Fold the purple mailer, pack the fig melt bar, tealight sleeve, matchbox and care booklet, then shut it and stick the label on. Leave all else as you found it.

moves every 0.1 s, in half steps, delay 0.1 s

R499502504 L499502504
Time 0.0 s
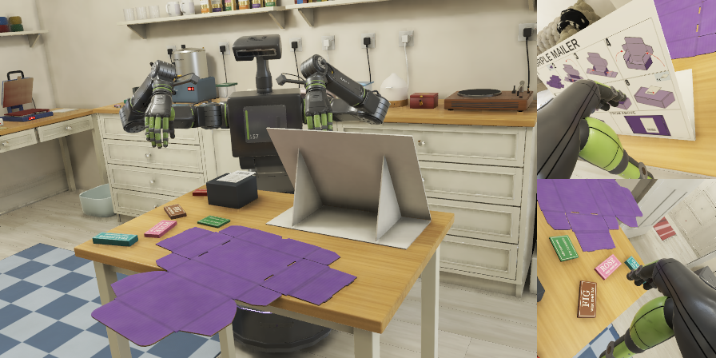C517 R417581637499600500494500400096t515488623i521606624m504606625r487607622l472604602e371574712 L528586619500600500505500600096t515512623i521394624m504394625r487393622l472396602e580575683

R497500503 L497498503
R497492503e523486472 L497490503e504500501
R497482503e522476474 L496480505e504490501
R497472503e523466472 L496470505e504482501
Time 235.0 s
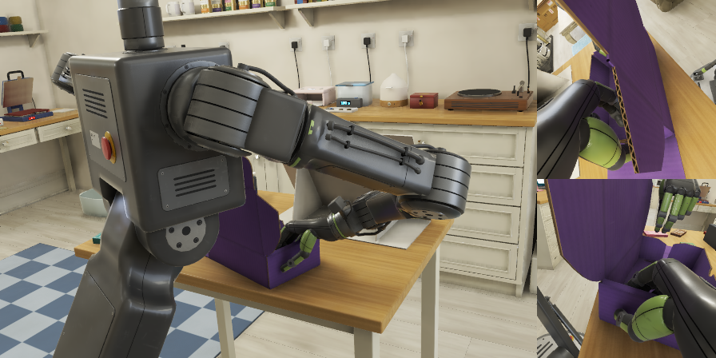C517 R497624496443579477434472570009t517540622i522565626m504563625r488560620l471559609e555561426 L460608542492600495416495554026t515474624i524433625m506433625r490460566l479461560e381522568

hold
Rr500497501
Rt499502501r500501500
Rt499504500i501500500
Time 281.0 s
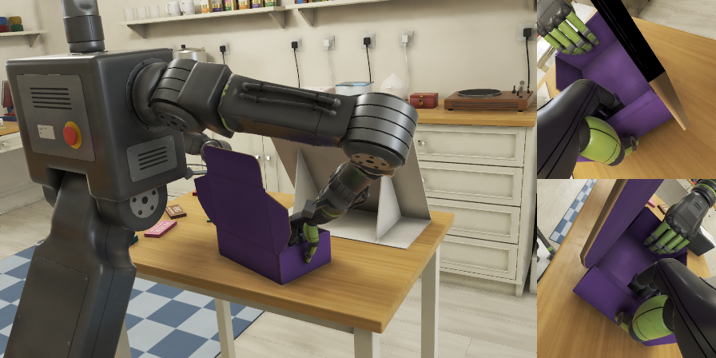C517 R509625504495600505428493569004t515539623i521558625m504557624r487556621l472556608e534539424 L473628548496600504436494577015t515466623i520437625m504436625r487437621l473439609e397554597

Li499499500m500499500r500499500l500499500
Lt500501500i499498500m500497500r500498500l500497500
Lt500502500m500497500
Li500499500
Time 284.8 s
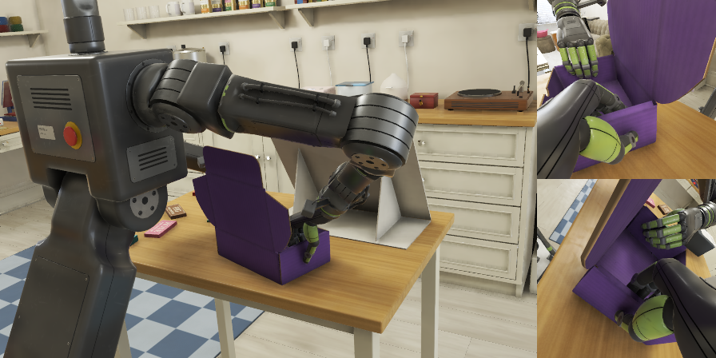C517 R509625505495600505428493569004t515539623i522558625m504558624r487556621l472556608e534539424 L466624544469579447440527575006t516461622i520439625m504440624r487441621l472440609e399568589

L496520499494496508500
L496524499495496509500t503471485
L496524499495496509500
hold
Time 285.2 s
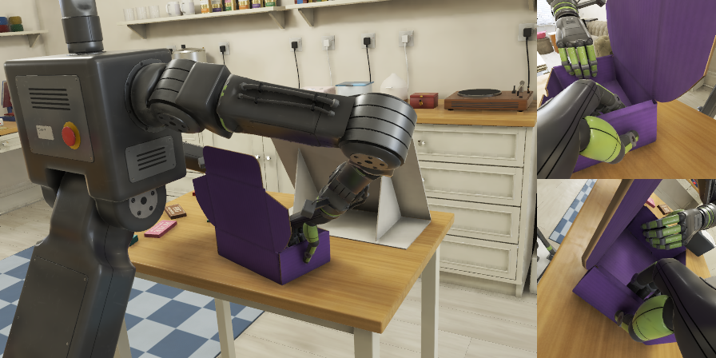C517 R509625505495600506428493569004t515539623i522558625m504558624r487556621l472556608e534539424 L466624544469579447441528576004t517460622i520440625m504442623r487443620l472440609e401568589

hold
L495522496
hold
Rt500513496i499493498m500499500l501499500 L495516496
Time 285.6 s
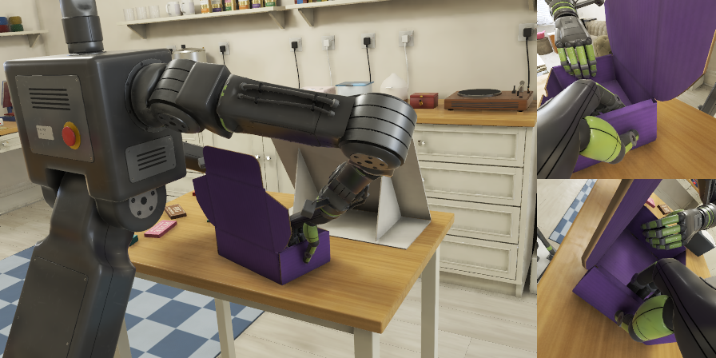C517 R509625505495600506428493569004t515539623i522558625m504558624r487556621l472556608e534539424 L466624544469579447442528576003t517460622i520441624m504443623r487443620l472440609e401568589

Rt500509497i500496498m500500501r500498499 L495506496496492507500
Rt500504499i500498499m501500500r500499500l501500500 L495502496496492505500t502474487i500515494
Rt500500499i501500500m500500499r500501500l499500500 Lt502475487
Rt500498500i500501500m500501499r500502500l499502500 Lt502476488i500514494
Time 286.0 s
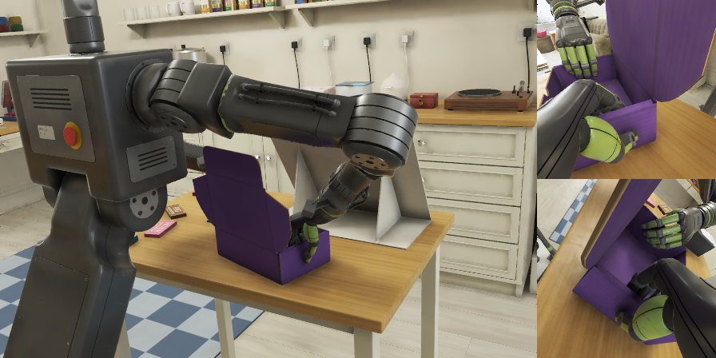C517 R509625505495600505428493569006t515538623i522559625m504558625r487557621l473556609e534539424 L466624544470580447440527575003t517460622i521441625m504442623r487443620l472440609e399568589

Rt500500499i499500500m499500500r500501500l499501500 Lm500503499r500500501
Rt500499500i500502500m500502500r500502500l500503500 Lt501483493i499511496m500501500r500499501
Rt500498500i500503500m500503500r500503500l500503500 Lt500488496i499508497m501500500
Rl500503500 Lt500492497i499507498m501500500
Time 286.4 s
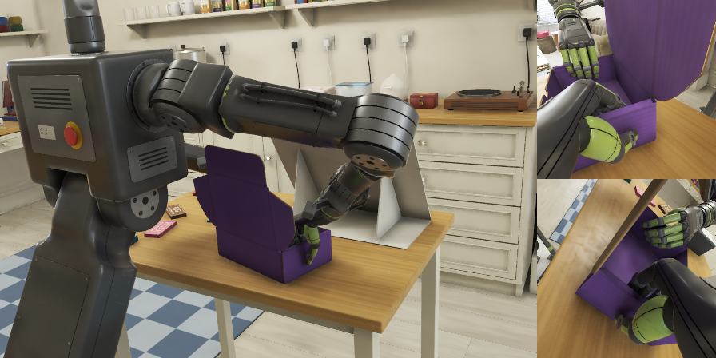C517 R509626504495600505428493569010t515535623i522561625m503560624r487559621l472558609e534540424 L467624544470579446440528575004t517460622i521440625m504442624r487443621l472440609e399568589

Ri500499500m500501500r500501500l500501500 Lt500494498i500505498m500499500
Rt500495500i500503500m500504500r500506500l500508500 Lt500497499i500503499
Rt500494501m500504501r500506500 Lt500499500i500501500m500501500
Ri499504501m500504501l500507500 Lt500501500i500499500m500499500r500498500l500498500
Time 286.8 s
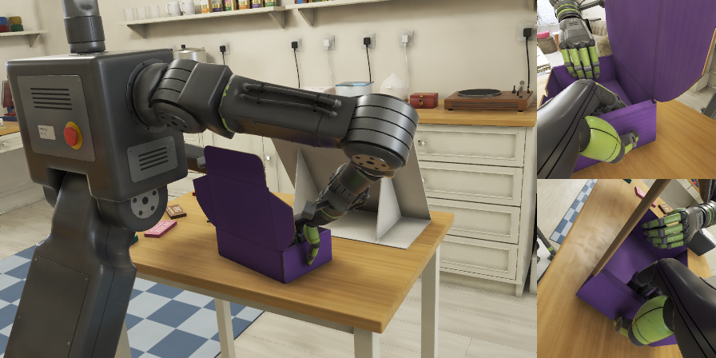C517 R509626504495600505428493569016t515532623i522563625m504564624r487563621l472564609e534540424 L467624544470579446439528574007t516461623i521438625m504440624r487442621l472440609e399568589

Rt500497501
R497486500t500498500i500502500m500502500r501502500l500502501
R497468500t500498500 Lt500501500i501500500m500498501r500499501l500501500
R498450499i500501500 Lt500490497i500508498m500502500r500502501
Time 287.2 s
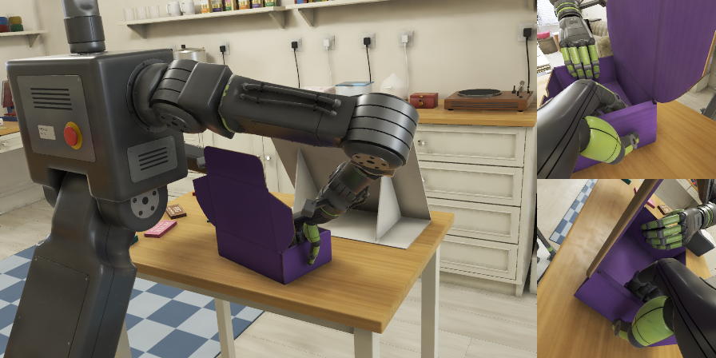C517 R509624504495600505428493569024t515527624i521567625m504567625r487567621l472570609e534539424 L467624544470579446439528574011t516463623i521436625m504438624r487440621l472439609e399568589

R498436499 Lt502477491i499515495m500506498
R510434485 Lt504469484i499520492m500509496
R528440464
R538452451 Li499520492m501507497r500501500l501501500
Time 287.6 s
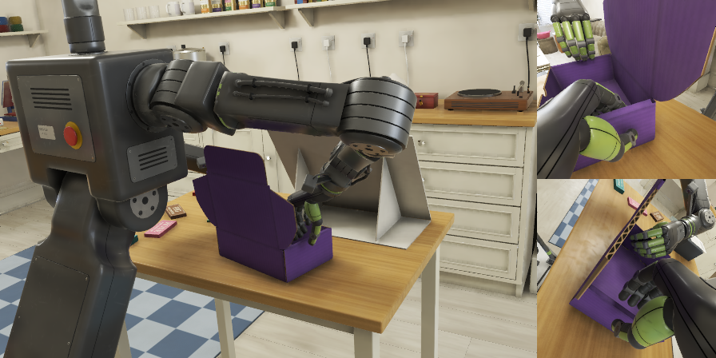C517 R511611502495600505428493569026t515526624i521567626m503567625r488568621l472570610e532533419 L467624544470579446439528574003t517458622i522439625m504441624r487442622l472440609e399568589

R540464450 Lt503473486
R529478462 Lr500501500
R511490483 Ll500501500
hold
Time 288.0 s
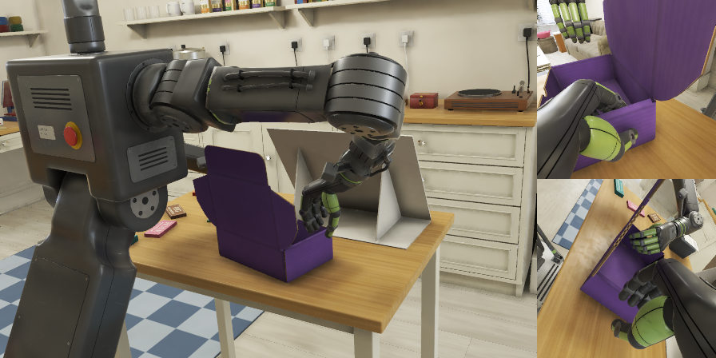C517 R519604493495600506428492569026t515526624i521567626m503567625r488568621l472570610e527524411 L467624544471579446439528574003t517458622i523439625m505441624r487443622l472441609e399568589

hold
R497498500
hold
hold
R496498502
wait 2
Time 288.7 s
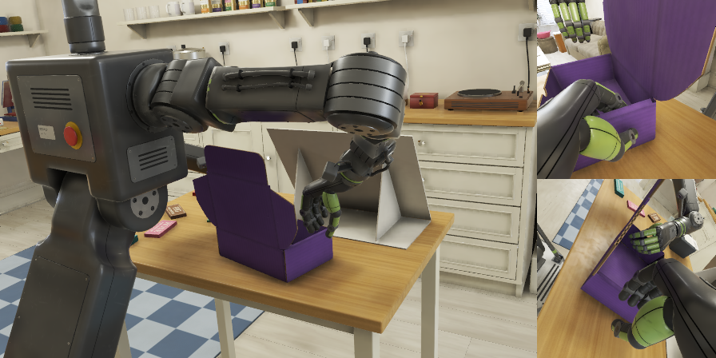C517 R519604493495600505428493569026t515526624i521567626m503567625r488568621l472570610e527524411 L467624544471579446439528574003t517458622i523439625m505441624r487443622l472442609e399568589

hold
L494510498498500506500
L494514498496500507500
L494518500495500509500
R497498500 L494522500494500510500
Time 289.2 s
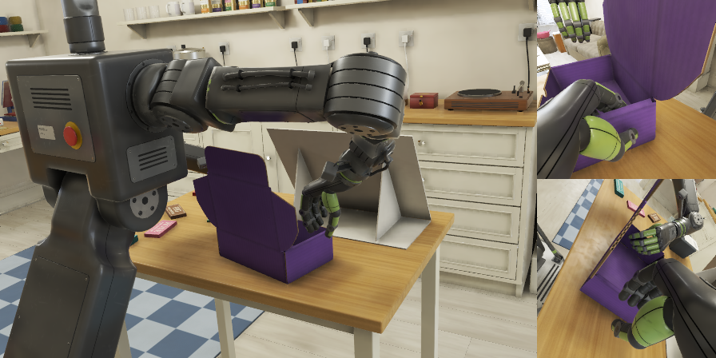C517 R518604493495600505428492569026t515526624i521567626m503567625r488568621l472570610e527524411 L467624544470579446439528574003t517458622i523439625m505441624r487443622l472442609e399568589

hold
L492522501
hold
hold
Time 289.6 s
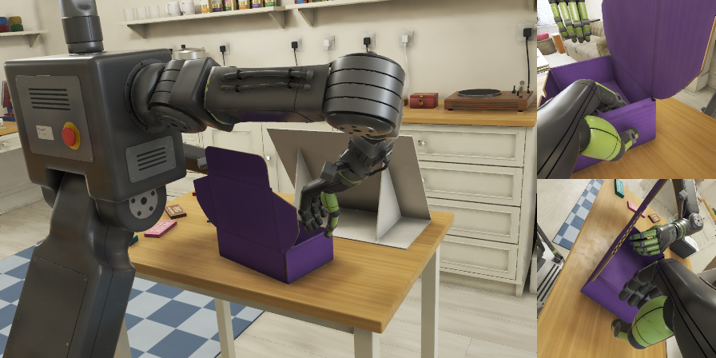C517 R518604493495600505428492569026t515526624i521567626m503567625r488568621l472570610e527524411 L467624544470579446440529575003t518457622i523438625m505441624r487443622l472442609e400569588

L492512501495498509500
L492504501498496506500t501474486i497518493
L493502499t501477489i497517494m500506498
Lt501483492i499512495m500504498
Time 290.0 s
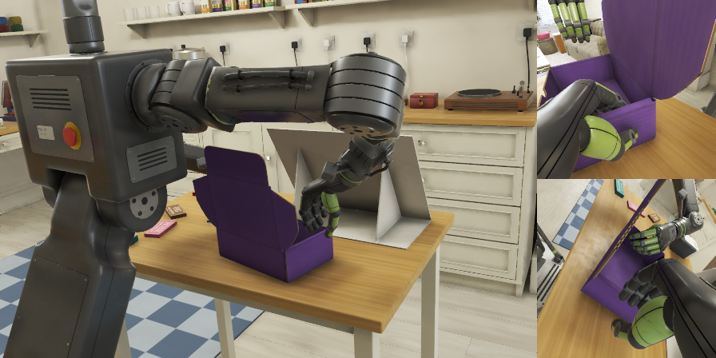C517 R518604493495600505428492569026t515526624i521567626m503567625r488568621l472570610e527524411 L467624544471579447440528574003t518457622i522438625m505441624r487443622l472442609e399569589

Lt501494498i501504499m500502499
Lt501501500i502499500m500499500r500499500l500499500
Lt501502500i501498500m500498500r500498500l500498500
Ll500498500
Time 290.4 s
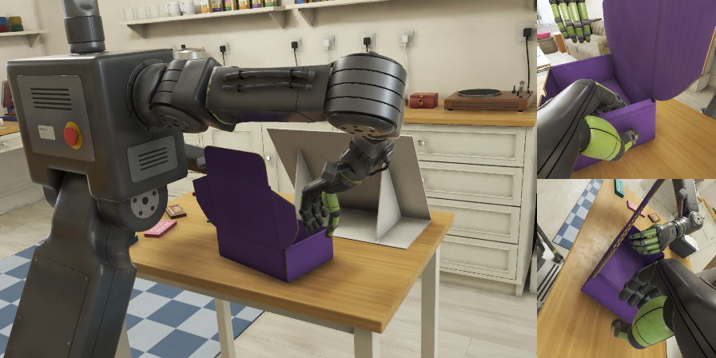C517 R518604493495600505428493569026t515526624i521567626m503567625r488568621l472570610e527524411 L467624544471579446439528574005t517459622i522437625m505440624r487443622l472442609e399569589

hold
L494504500499500504500t498500500i498504499r500501500
Lt499486495i498511497m500504499l501500500
Lt502473487i498517494m500508497
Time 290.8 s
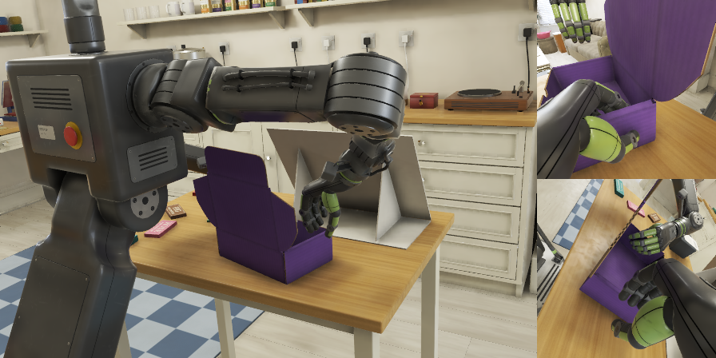C517 R518604493495600505428492569026t515526624i521567626m503567625r488568621l472570610e527524411 L467624544470578446439528574010t517461623i522435625m505438625r487441622l472440609e399569589

Lt503470484i499518493m500508497
Li499518493m500507497
Lt503473485i499519493r500501500l500501500
Lm500508497
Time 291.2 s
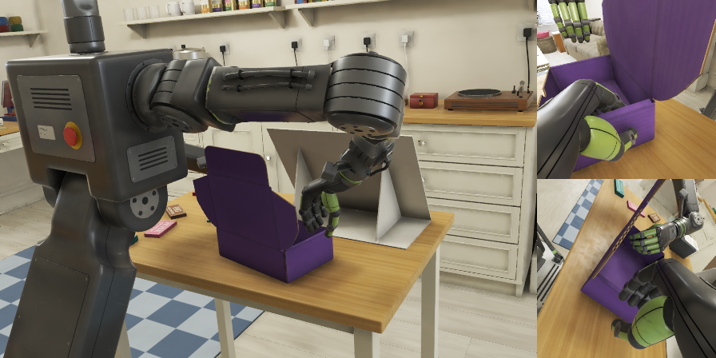C517 R518604493495600505428492569026t515526624i521567626m503567625r488568621l472570610e527524411 L466624544470579446439528574003t517457622i521438625m504440624r487442622l472440609e399569589

hold
Lt503473485i500520492r500501500l501501500
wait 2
L494510500498498506500
L494514500
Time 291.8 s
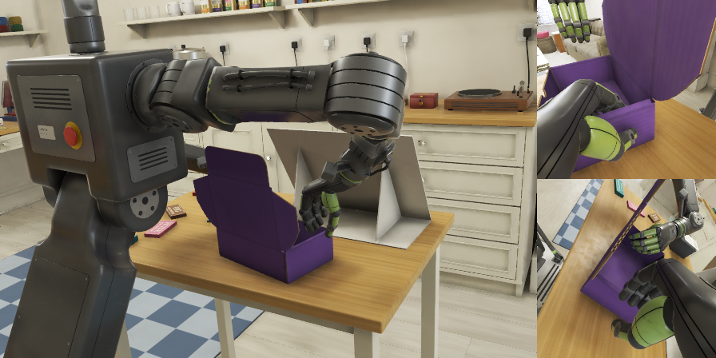C517 R518604493495600505428492569026t515526624i521567626m503567625r488568621l472570610e527524411 L467624544470579446439528574003t517457622i521438625m504441624r487443622l472442609e399569589

L494520500496500507500
L494524500495500509500
L494524500
hold
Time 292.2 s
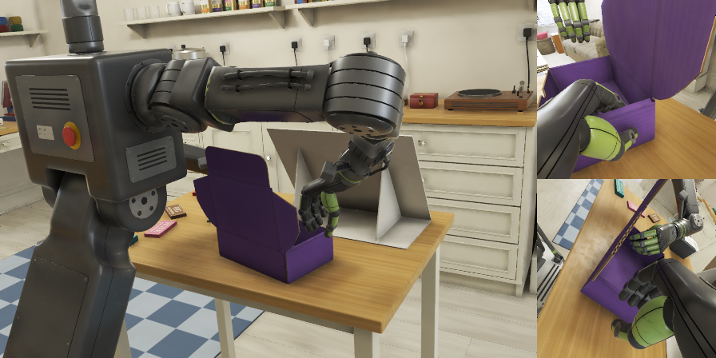C517 R518604493495600505428493569026t515526624i521567626m503567625r488568621l472570610e527524411 L467624544470578446440529575003t518457622i521438625m504441624r487443622l472442609e400569588

hold
hold
hold
L494512500498496509500e504500498
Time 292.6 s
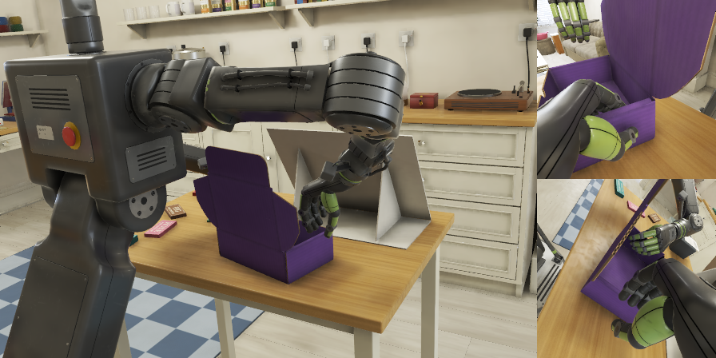C517 R518604493495600505428492569026t515526624i521567626m503567625r488568621l472570610e527524411 L467624544470578446440529575002t518457621i521438625m504441624r487443622l472442609e400569588

L493502499499496504500e496494505
Lt501476488i499518493
L494502500t501482492i499513496m500505498
Lt500494498i500505499m500502500
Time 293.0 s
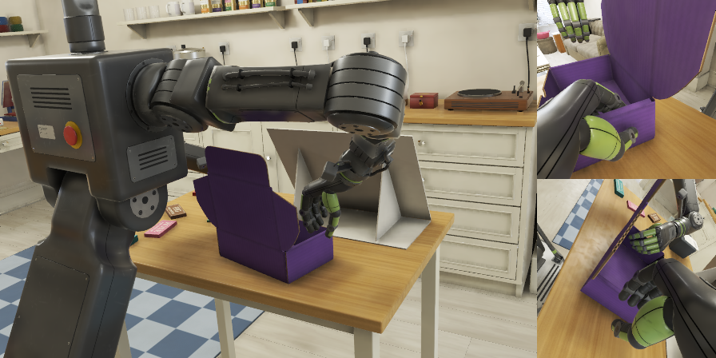C517 R518604493495600505428492569026t515526624i521567626m503567625r488568621l472570610e527524411 L467624544470579446440528575003t518457622i521438625m504441624r487443622l472442609e399568589

L496502499499498504500t500501500i500499500m500499500r500499500l500499500
Lt500501500i500499500m500498500r500498500l500498500
L496504499m500499499
hold
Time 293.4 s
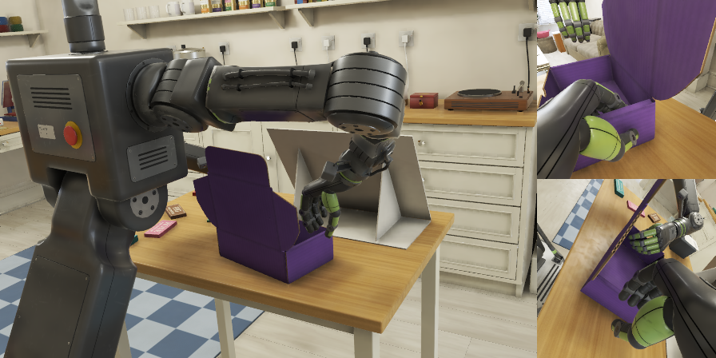C517 R518604493495600505428492569026t515526624i521567626m503567625r488568621l472570610e527524411 L467624544470578446439528574007t518459622i521435626m504439625r487442622l472441609e399568589

hold
Lt501499499
Lt498507502i500501500m500503501r500507499l500505500
hold
Lm500504501r500506499l500506500
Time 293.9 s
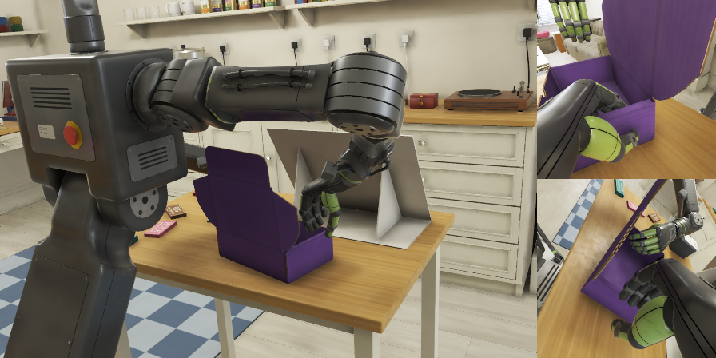C517 R518604493495600505428492569026t515526624i521567626m503567625r488568621l472570610e527524411 L466624544470578446439528574010t517462623i521435626m504439625r487444622l472442609e399568589

Lt499503501m500505500r501499500
Lm500506500l501502500
Lt500495499i500504499m501502499r500500499l501497500
Lt501480493i499512497m501505497r500503499
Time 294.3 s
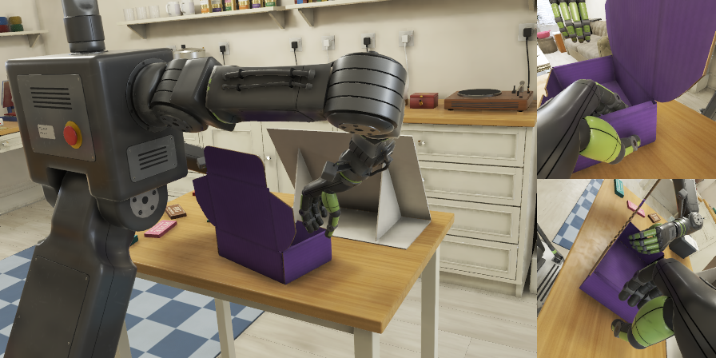C517 R518604493495600505428492569026t515526624i521567626m503567625r488568621l472570610e527524411 L466624544470578445439528574012t516466625i521436626m504444626r488444622l472447609e399568589

Lt503468485i499518493m501508495r500504498
Lt504467483i499517493m500510495r501504498
Lt504468483i499518492m500512494r501504498l500501500
hold
hold
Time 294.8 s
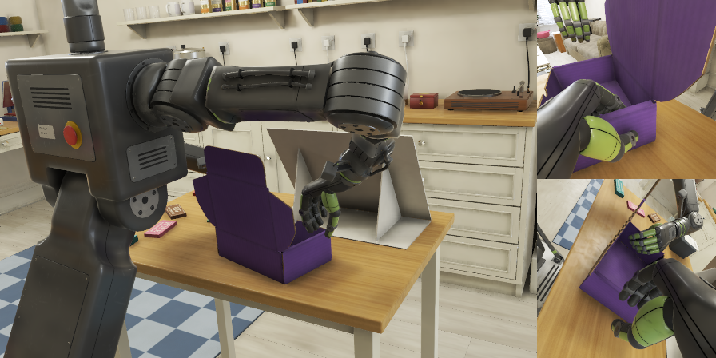C517 R518604493495600505428492569026t515526624i521567626m503567625r488568621l472570610e527524411 L466624544470579446439528574003t516461623i519441624m503444625r488446621l472444609e399568589

hold
L497508500498498506500
L497512500496500507500
L496518502496500507500
L496522502
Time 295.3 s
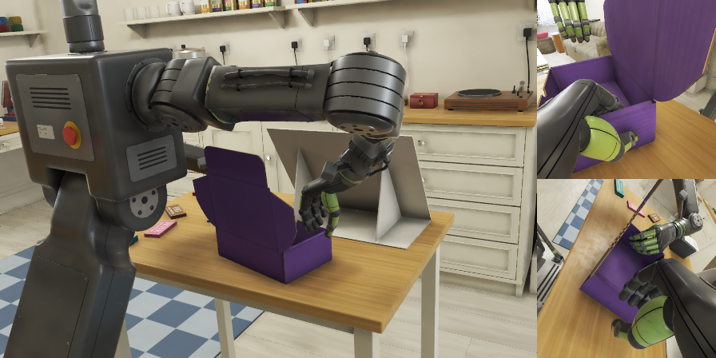C517 R518604493495600505428493569026t515526624i521567626m503567625r488568621l472570610e527524411 L466624544469578445440529575003t516460623i519441624m503444625r488446621l472445609e400568589

L496522502497498510500m502510495r500503499
L496520502497498510500
hold
hold
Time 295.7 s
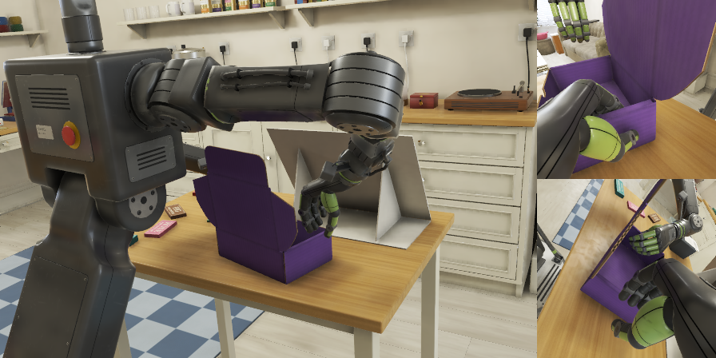C517 R518604493495600505428492569026t515526624i521567626m503567625r488568621l472570610e527524411 L467624544470578446440529575003t517460623i519441625m504444625r488446621l472445609e401568588

L496526502491500516500
L496528502489502519500t502475488i502514495m501508496
L495530503489500519500t501481492i502511496m501507497r500501500
Lt500485494i501509497m501506497
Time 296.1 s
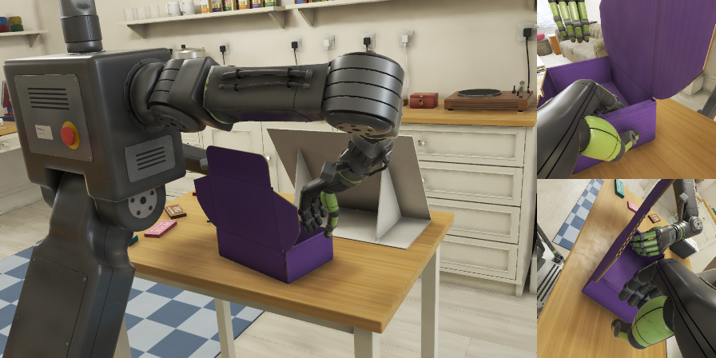C517 R518604493495600506428492569026t515526624i521567626m503567625r488568621l472570610e527524411 L467625544468577445441529575003t518460623i520440625m504444625r488447621l472445609e402569587

Lt498488496i500508498m500505498
Lt498490497i500507498m500504498
Lt498492497i500506498
Lt498493498
Lt498494498i500505498m500504498
L490528502489500522500
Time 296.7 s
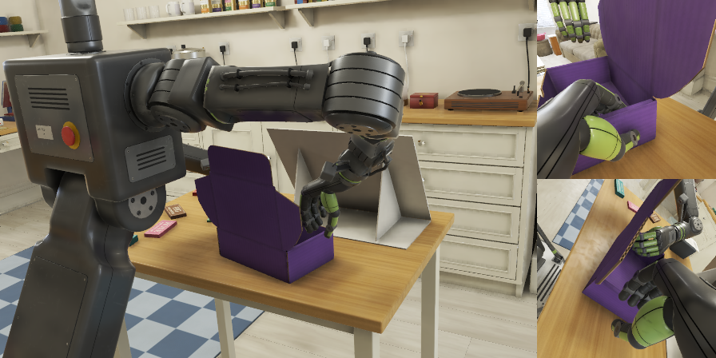C517 R518604493495600506428492569026t515526624i521567626m503567625r488568621l472570610e527524411 L467625544468577445441530575004t518460623i521439625m504443626r487447621l472445609e403569587

L492530504487502525500t498495498
hold
hold
L489532504488498524500m500503499
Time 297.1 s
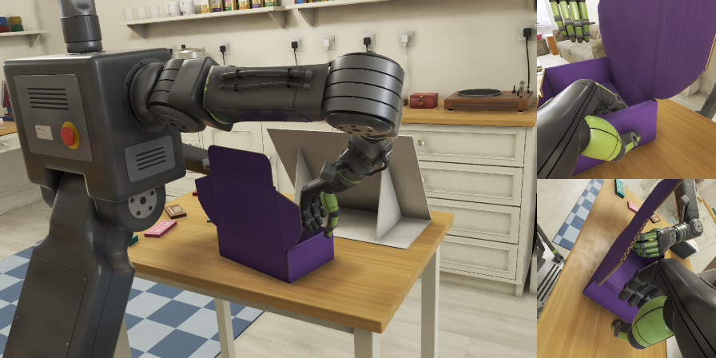C517 R518604493495600506428492569026t515526624i521567626m503567625r488568621l472570610e527524411 L468624544466576444442530575005t518462623i521439625m504444626r487447621l472445609e405569586

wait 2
L486524504493496518500t498492497i499506498
L486518504498494512500t499483493i499510496m501506497r500501500
L487508503499494507500t500476489i499514495m501508496r501502499
L489500501500494503500t500479491i500513496
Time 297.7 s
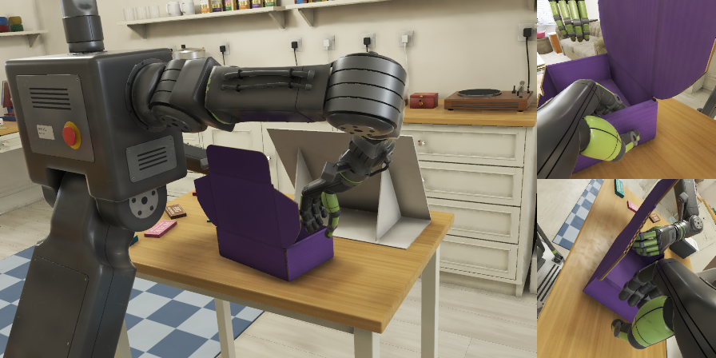C517 R518604493495600505428492569026t515526624i521567626m503567625r488568621l472570610e527524411 L467625544468578446440528575004t519460623i521440625m504444626r487446621l472445609e402569588

L490500499500496503500t499482492i500511496m500507496
Lt499488495i500508497m500505497r500502499
Lt499496498i499503499m500502499r500501500
Lt500501500i499499500m500499500r500499500l500499500
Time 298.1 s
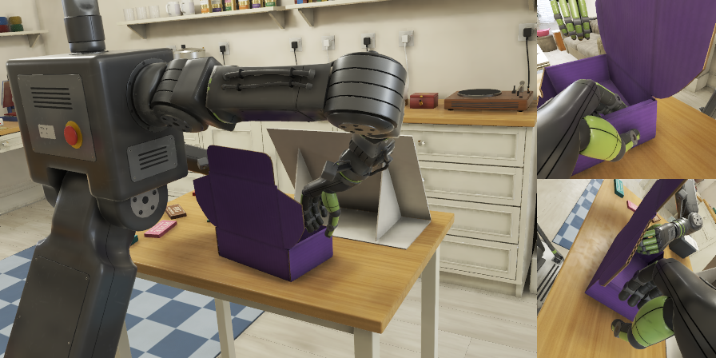C517 R518604493495600505428493569026t515526624i521567626m503567625r488568621l472570610e527524411 L466625544469578446439527574004t519460623i521439625m504443625r488447621l472445609e399569589

Lt500502500i500497500m500497500r500496500l500497500
Lt500502500i500497500m500497500l500496500
hold
Lt500505500i500497500m500494500r500494500l500494500
Lt498506501i500499500r500492500l500492500
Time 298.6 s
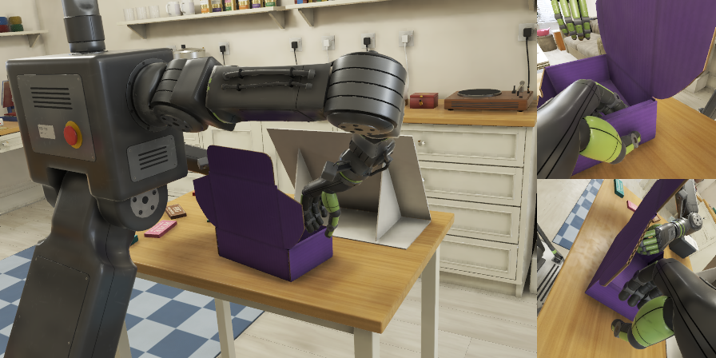C517 R518604493495600505428493569026t515526624i521567626m503567625r488568621l472570610e527524411 L466625544469578446438527574010t519463623i521436625m504440626r488443621l472441609e399569589

Lt497506501l501493500
Lt497504501
L498500499500500500500t498504501i500500501m500499500r500498500l500498500
L500496500507498495500i500499500
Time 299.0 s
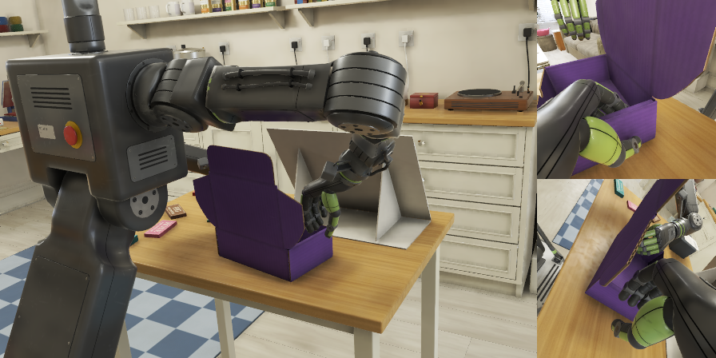C517 R518604493495600505428492569026t515526624i521567626m503567625r488568621l472570610e527524411 L466625544469578446438527574020t516469624i521435625m504435625r488435621l472433609e399569589

L502492501516496490500t499503500i500499500m500498500r500498500l500498500e486482517
L503488505523496485500m500499500e481472523
L505484507528494482500t500502500i500498500m500498500r500498500l500498500
L506484505530494480500m500499500l500499500
